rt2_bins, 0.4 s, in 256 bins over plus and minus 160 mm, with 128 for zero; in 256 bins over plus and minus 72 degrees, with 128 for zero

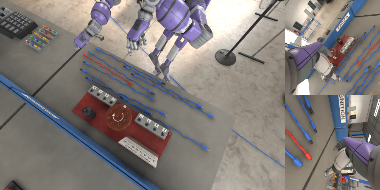R 747 -207 127, 21 -68 -70, 96 30 0, 55, tips 15 -1 124, 16 94 125, 6 44 75, -10 40 66. L 543 258 358, -3 17 -98, -100 -7 2, 54, tips 15 1 124, 16 -92 126, 6 -44 74, -10 -40 67. Base. Camera 805 649 871, -23 -31 -92, -79 61 -1

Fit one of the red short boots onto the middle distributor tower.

0 128 127 108 129 128 128 179 128 140 128 128 114 128 128 128 128 128 128 128 145 119 50 149 130 136 182 128 115 128 128 139 128 128 128 128 128 128 128 128 128 128
